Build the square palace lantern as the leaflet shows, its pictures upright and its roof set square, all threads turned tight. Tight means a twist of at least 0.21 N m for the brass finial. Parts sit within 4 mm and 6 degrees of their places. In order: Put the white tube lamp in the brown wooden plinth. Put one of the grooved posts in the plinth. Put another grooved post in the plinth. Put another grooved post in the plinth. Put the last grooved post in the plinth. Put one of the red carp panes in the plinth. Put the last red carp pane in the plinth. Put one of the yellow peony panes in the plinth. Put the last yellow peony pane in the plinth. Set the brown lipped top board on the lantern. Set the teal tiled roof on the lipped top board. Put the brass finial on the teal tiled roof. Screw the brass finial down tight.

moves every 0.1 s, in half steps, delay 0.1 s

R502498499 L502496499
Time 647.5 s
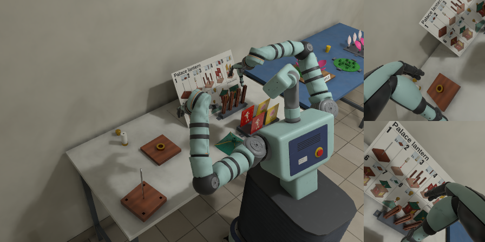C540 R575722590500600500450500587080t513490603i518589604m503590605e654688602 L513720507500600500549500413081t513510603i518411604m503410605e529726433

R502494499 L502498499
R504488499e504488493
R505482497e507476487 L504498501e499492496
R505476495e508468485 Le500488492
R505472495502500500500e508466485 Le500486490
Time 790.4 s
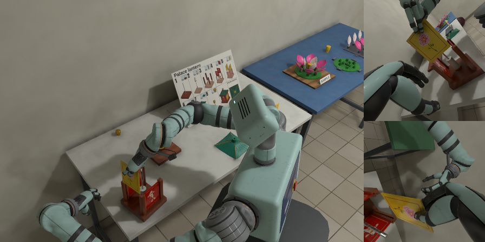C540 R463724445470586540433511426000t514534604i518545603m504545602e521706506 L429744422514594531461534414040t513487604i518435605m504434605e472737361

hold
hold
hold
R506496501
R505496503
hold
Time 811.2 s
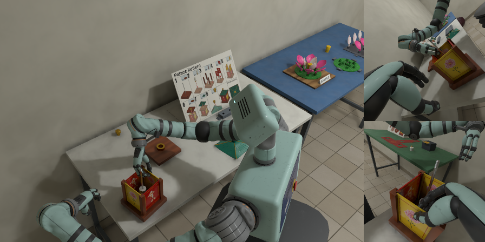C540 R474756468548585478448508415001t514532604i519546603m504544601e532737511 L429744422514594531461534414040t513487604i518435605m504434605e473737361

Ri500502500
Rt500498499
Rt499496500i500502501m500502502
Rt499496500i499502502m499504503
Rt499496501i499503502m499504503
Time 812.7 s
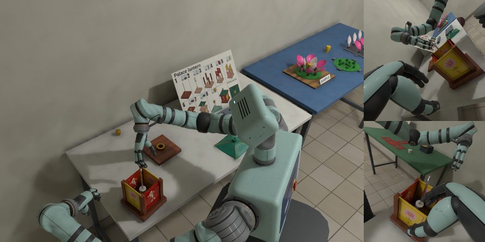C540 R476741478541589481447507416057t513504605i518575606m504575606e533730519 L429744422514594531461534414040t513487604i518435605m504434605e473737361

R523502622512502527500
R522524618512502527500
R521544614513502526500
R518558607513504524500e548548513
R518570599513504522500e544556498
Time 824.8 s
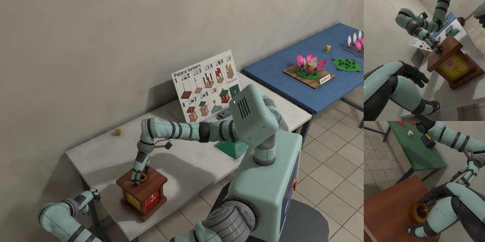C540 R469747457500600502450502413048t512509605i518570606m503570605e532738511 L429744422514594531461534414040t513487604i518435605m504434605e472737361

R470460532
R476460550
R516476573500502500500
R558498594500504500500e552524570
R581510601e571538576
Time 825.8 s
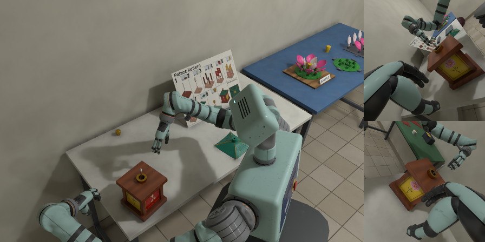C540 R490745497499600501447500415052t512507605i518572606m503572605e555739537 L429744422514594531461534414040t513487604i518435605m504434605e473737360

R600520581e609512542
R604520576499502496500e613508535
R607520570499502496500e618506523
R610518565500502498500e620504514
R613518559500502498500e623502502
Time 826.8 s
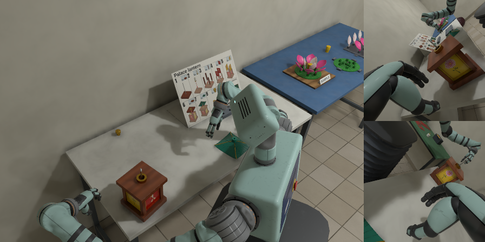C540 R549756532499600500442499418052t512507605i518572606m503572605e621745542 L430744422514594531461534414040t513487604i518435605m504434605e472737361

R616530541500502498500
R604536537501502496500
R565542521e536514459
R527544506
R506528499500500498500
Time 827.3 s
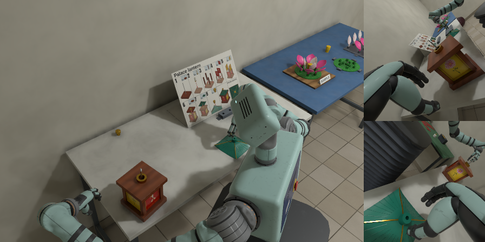C540 R573766541499600500441499419052t512507605i518572606m503572605e643746527 L430744422514594531461534414040t513487604i518435605m504434605e472737361

R502508499
hold
hold
hold
hold
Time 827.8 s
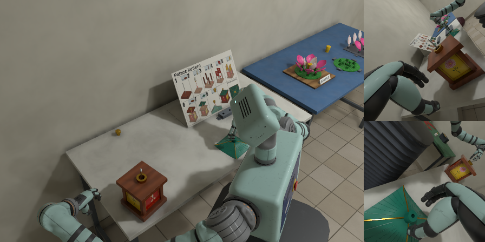C540 R574769541500600500441500419052t512507605i518572606m503572605e643748525 L430744422514594531461534414040t513487604i518435605m504434605e472737361

R499498498
hold
hold
hold
R502512499t500505500i500496500m500495500
R500528498
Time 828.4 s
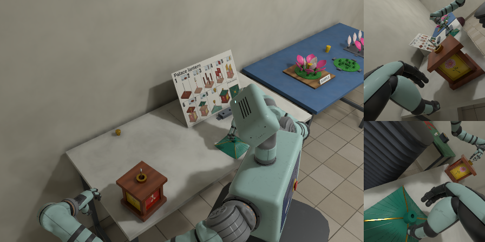C540 R573769541500600500441500419052t512507605i518572606m503572605e642748525 L430744422514594531461534414040t513487604i518435605m504434605e472737361

R500532498m500495500
R502530500t500504500i500495500m500495500
R502518499t500504500i500495500
Rt500501500i500499500m500499500
Rt501506499i500497499m500498499
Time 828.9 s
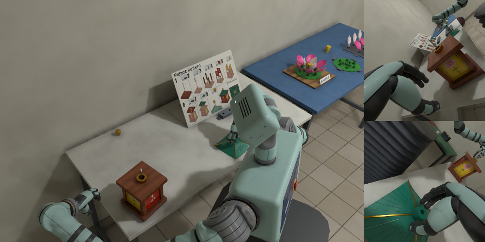C540 R573777541500600500441500419038t512514605i518564606m503564605e641753521 L430744422514594531461534414040t513487604i518435605m504434605e472737361

Rt501500500m500499500
Rt501504500i500496500m500497500
Rt500504501i501497501m500497501
Rt500506500i501497500m500495499
Rt500507500i501495500m500495499
Rt500507500i500495500m500495499
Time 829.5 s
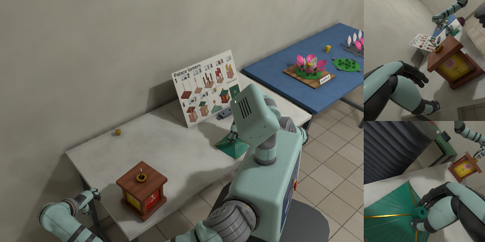C540 R573776540500600500441500419028t513519605i519560606m503560605e641753521 L430744422514594531461534414040t513487604i518435605m504434605e472737361

Rt500507499i500496499m500496499
Rt501507499i500495499m500496499
Rt501507499i500495499m500496499
Rt500508499m500496499
Rt499509498m500496499
Rt499510498m500496499
hold
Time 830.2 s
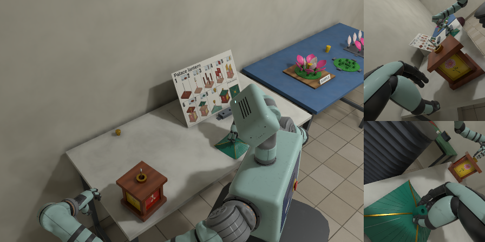C540 R573776540500600500441500419015t513526605i519555605m503554604e641753521 L430744422514594531461534414040t513487604i518435605m504434605e472737361

Ri499495499
R500494500
R500482500e498494510
R502464499e503484515
R502440499e508464529
R500426498e510452535
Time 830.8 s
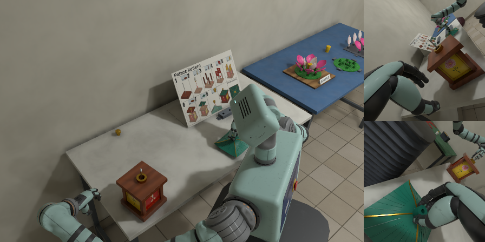C540 R573773541500600500441500419015t512527605i519555606m503554604e642751523 L430744422514594531461534414040t513487604i518435605m504434605e472737361

R500436498e507458530
R502454499
R502476499
hold
hold
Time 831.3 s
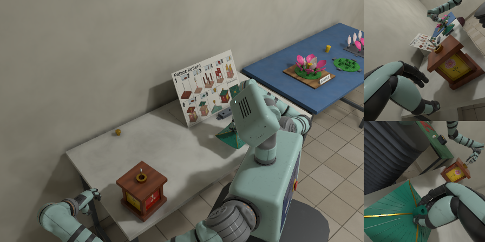C540 R573759541500600500441500419015t512527605i519555606m503554604e644742530 L430744422514594531461534414040t513487604i518435605m504434605e472737361

R482490490
R458480478
R430470467
R408460456e423492556
R397456449e406488560
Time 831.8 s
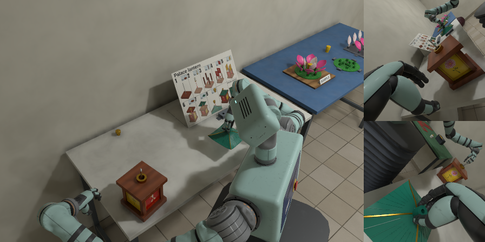C540 R561755535501600500441501419015t512527605i519555606m503554604e638740535 L430744422514594531461534414040t513487604i518435605m504434605e472737361

R393454448500498502500e394482557
R393454446e385478551
R396452445e380478540
R397452439e374480528
R398452435e369480517
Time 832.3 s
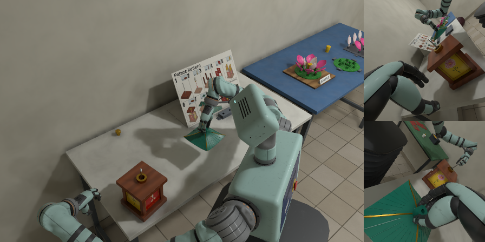C540 R532743522502600500442501419015t512527605i519555606m503554604e609734551 L430744422514594531461534414040t513487604i518435605m504434605e472737361

R403454430e368484502
R406452427e367478489
R410450421500500502500e371474480
R415452414e376472469
R420452411e382472458
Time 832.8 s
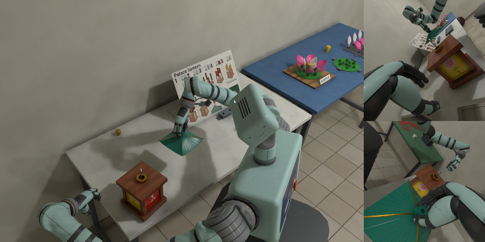C540 R505731502502600501442502419015t512527605i519555606m503554604e573727551 L429744422514594531461534414040t513487604i518435605m504434605e472737361

R423452408499498504500
R426454403
R431454402
R433456402e409464423
R433458400e415468414
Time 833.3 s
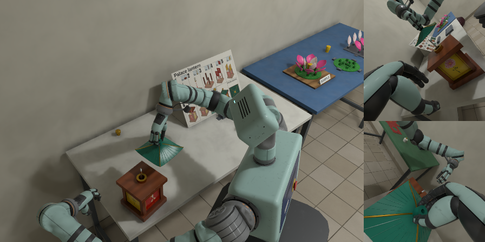C540 R484719477502600501443502418015t512527605i519555606m503554604e544716538 L429744422514594531461534414040t513487604i518435605m504434605e473737361

R433470400500500502500e426470411
R441486410e442480415
R466512445
R492534482
R502526500499500504500
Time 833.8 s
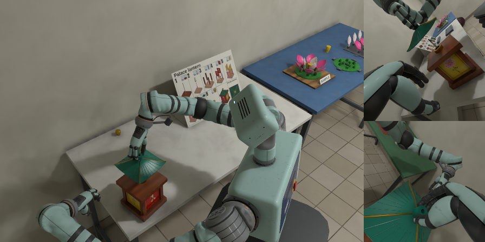C540 R469718456503600501443503418015t512527605i519555606m503554604e527709518 L429744421514594531461534414040t513487604i518435605m504434605e473737361

hold
hold
hold
hold
hold
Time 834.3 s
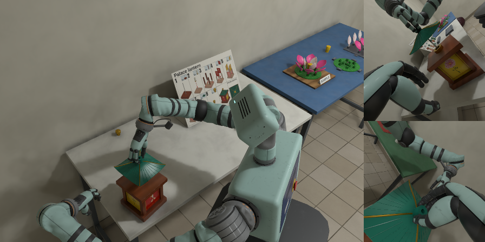C540 R469720456501600501443502418015t512527605i519555606m503554604e527712518 L429744422514594531461534414040t513487604i518435605m504434605e473737361

R505496503
hold
R505496503
hold
hold
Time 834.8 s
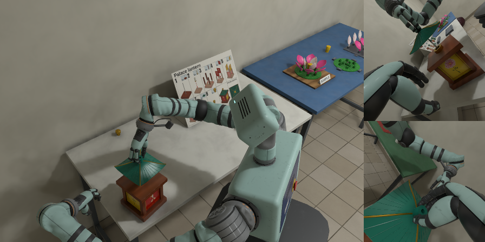C540 R469720457501600501443501418015t512527605i519555606m503554604e527712518 L429744422514594531461534414040t513487604i518435605m504434605e473737361

hold
R502504500
R502510500500502498500
hold
hold
hold
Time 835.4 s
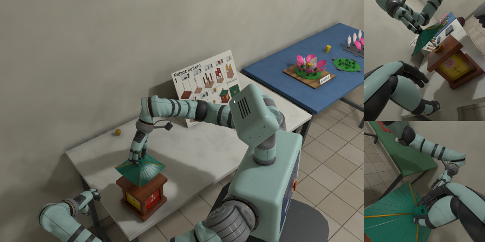C540 R469722457502600501442502418015t512527605i519555606m503554604e527713518 L429744422514594531461534414040t513487604i518435605m504434605e473737361

R504504501
R504512501500498502500
hold
hold
hold
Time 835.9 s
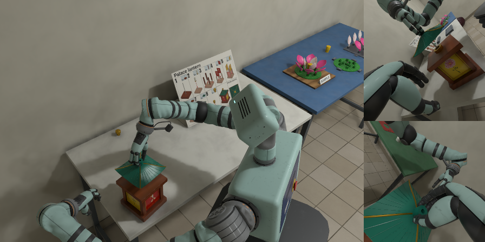C540 R469724457502600501443502418015t512527605i519555606m503554604e528715518 L429744422514594531461534414040t513487604i518435605m504434605e473737361

R504514501
R504532501
R504548501
R502556500
R502546500e508542494
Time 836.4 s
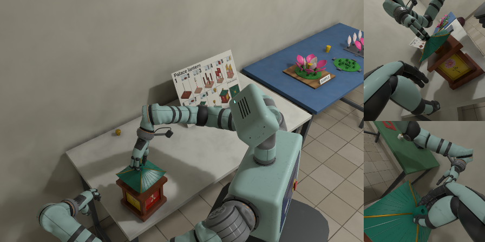C540 R469733457502600501443502418015t512527605i519555606m503554604e529720519 L429744422514594531461534414040t513487604i518435605m504434605e473737361

R504530501
R504512501
R504500501
hold
hold
hold
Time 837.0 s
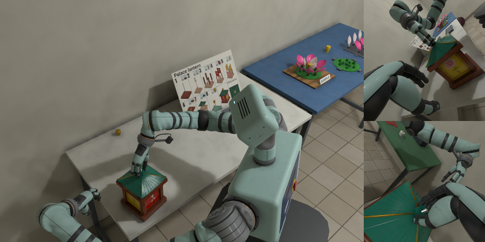C540 R469739457502600501443502418015t512527605i519555606m503554604e530726518 L429744422514594531461534414040t513487604i518435605m504434605e472737360

Rt500507498i500496499m500497499
Rt500502500i500499500m500499500
Rt500499500i500501500m500501500
Rt500499500i500502500
Rt500498500i500502500m500502500
Rt500498500i500503500m500503500
Rt500493499i500505500m500506500
Rt500493499m500506500
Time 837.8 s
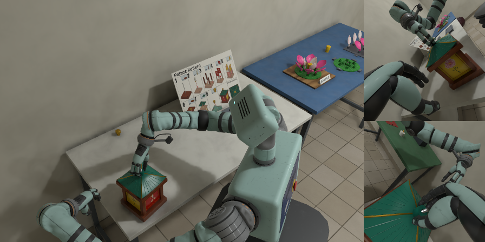C540 R469739457502600501443502418020t512524605i519558606m503557605e530726518 L429744422514594531461534414040t513487604i518435605m504434605e472737360

Ri499501500m501503501
Rm501500501
Rt501499500
Rt501500500
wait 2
R502482500
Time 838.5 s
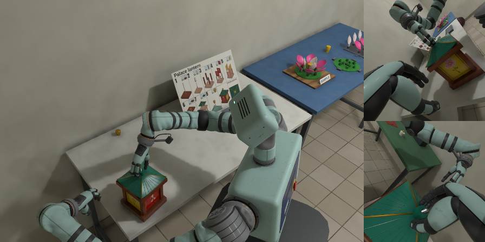C540 R469739457502600501443502418030t513518604i518560606m504561605e530726518 L429744422514594531461534414040t513487604i518435605m504434605e472737360

R502464500
R502448500
R502436500
R502428500
R504426501
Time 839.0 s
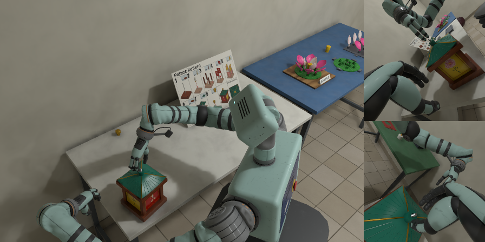C540 R469728457502600501443502418030t513518604i518560606m504561605e528718518 L429744422514594531461534414040t513487604i518435605m504434605e472737360

R504438501
R504456501
R504476501e496490493
hold
hold
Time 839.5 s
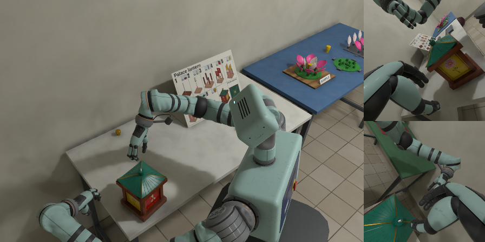C540 R469715457502600501443502418030t513518604i518560606m504561605e526708518 L429744422514594531461534414040t513487604i518435605m504434605e472737361

hold
B502503504
B509513514
B517526528
B523537539
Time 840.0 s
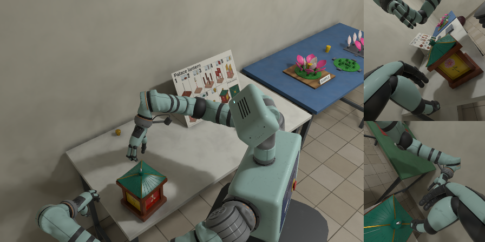C540 R468715455501600501444501417030t513518604i518560606m504561605e522708515 L429743420513594531462534414040t513487604i518435605m504434605e471737357

R487502485502500499500 B526543546
B527544547
B525539542
B519529532
R513492513 B510516518
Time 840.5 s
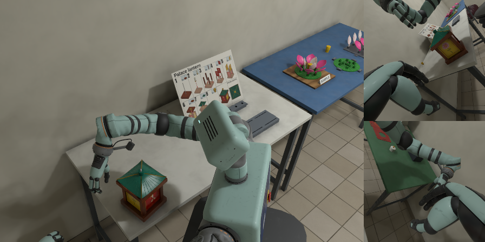C540 R439716418502600502459503409030t513518604i518560606m504561605e486708490 L407745377509594534478535409040t513487604i518435605m504434605e461737326

hold
hold
hold
hold
hold
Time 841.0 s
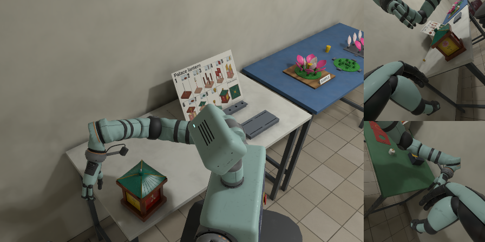C540 R438714414501600501462501408030t513518604i518560606m504561605e480708485 L406743372507594533480534408040t513487604i518435605m504434605e460737320

hold
hold
hold
hold
hold
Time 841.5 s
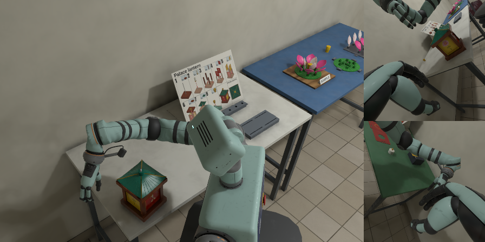C540 R436715413501600502462502408030t513518604i518560606m504561605e480708485 L405744371507594533480534408040t513487604i518435605m504434605e460737320

R499506520500508500500t500495500i500505500m500505500 L509488516500502500500
R499514547500518500500t500490500i500510500m500510500 L518476537500504500500
R498522580500530500500t500491500 L533462563500508500500
R496530606500538500500 L542452586500510500500
R495536616500542500500e545536578 L547456599500512500500
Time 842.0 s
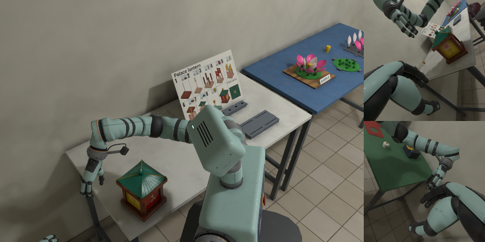C540 R436717420501600502453502412042t513512605i518567606m504567606e483711493 L408741376508594533478534409040t513487604i518435605m504435605e459737322

R495536618500546500500e551536573 L550470604500512500500
R493538618500546500500 L550494604502512500500
R493538618500546500500 L550516602502512500500e498532569
R493538618500546500500 L547536597502512500500
R494536616502544500500 L543544588502510500500
